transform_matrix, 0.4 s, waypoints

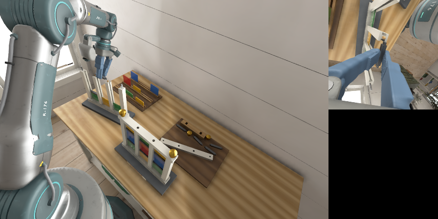R 502 314 1005, -38 -5 -92, -92 -11 39, 10. Base. Camera 115 -279 1500, 60 32 -73, 56 -82 11
matrix: 0.123 -0.916 -0.382 0.502 -0.992 -0.115 -0.046 0.314 -0.002 0.385 -0.923 1.005; gripper: 0.010
base: 0.000 0.000 0.000

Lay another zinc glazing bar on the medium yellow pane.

matrix: 0.123 -0.916 -0.381 0.502 -0.992 -0.115 -0.045 0.313 -0.003 0.383 -0.924 0.904; gripper: 0.008
